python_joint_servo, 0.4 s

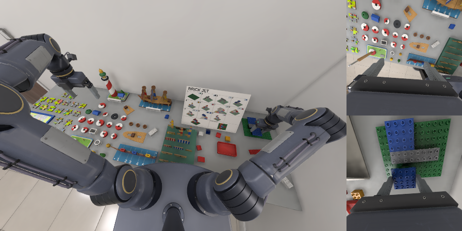R joints 44 53 1 65 -19 50 -26, 455 -578 59, 0 1 -100, -12 -99 -1, 63. L joints 10 12 -16 77 -15 83 -24, 415 454 398, 0 0 -100, 0 -100 0, 110. Torso joints 564. Base. Camera 44 3 806, 56 3 -83, 6 -100 0
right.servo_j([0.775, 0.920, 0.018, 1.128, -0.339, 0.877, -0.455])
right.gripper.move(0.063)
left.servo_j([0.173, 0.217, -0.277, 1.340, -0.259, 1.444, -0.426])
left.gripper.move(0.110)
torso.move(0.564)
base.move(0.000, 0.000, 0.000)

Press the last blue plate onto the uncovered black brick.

right.servo_j([0.770, 0.947, 0.017, 1.092, -0.338, 0.888, -0.454])
right.gripper.move(0.053)
